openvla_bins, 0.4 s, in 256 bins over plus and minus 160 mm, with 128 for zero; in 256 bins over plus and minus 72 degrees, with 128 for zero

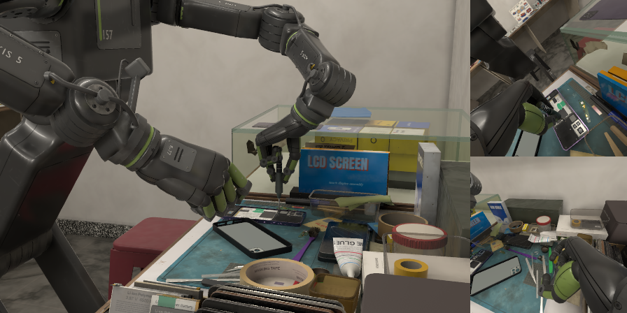R -28 63 729, 20 62 76, 95 5 -30, 16, tips 17 25 107, 17 69 108, 6 44 74, -10 40 66, -21 39 59. L 85 39 1042, 0 95 30, 89 14 -44, 2, tips 17 -34 124, 16 -56 126, 6 -45 62, -10 -44 55, -20 -38 54. Base. Camera 349, -1 -98 -21

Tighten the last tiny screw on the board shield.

128 128 128 128 128 128 43 128 128 128 128 128 128 128 128 128 128 128 128 128 128 128 129 130 127 127 67 115 0 128 128 128 128 128 128 128 128 128 128 128 128 128 128 128 128 128 128
